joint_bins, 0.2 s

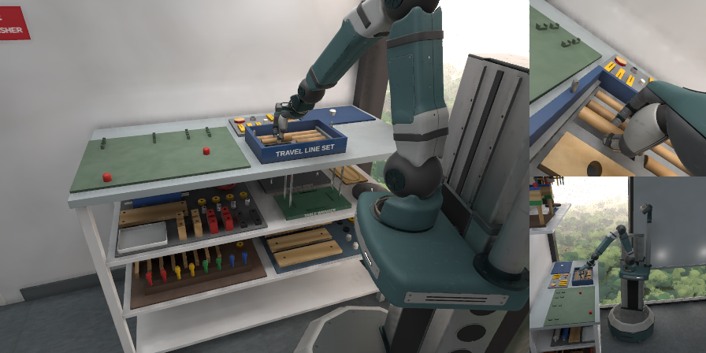R joints 58 9 128 1 16, 343 -410 39, 20 0 -98, 32 -94 7, 4, tips 15 33 124, 16 61 125, 7 45 63. Torso joints 472. Base. Camera 359 610 460, 2 -87 -49, -100 -3 1

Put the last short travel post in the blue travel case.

128 130 129 126 128 0 128 128 128 128 128 128 128 128 128 128 128 128 128
